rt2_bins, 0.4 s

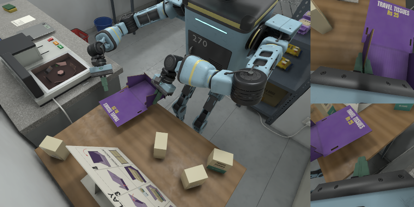R 588 -256 942, 32 65 -69, 90 -43 0, 0. L 475 -5 972, 50 -6 -86, -11 -99 0, 2. Base. Camera 863 370 1644, -45 -42 -79, -72 70 3

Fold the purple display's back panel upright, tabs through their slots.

0 151 142 121 129 128 139 255 125 127 129 128 128 122 254 128 128 128
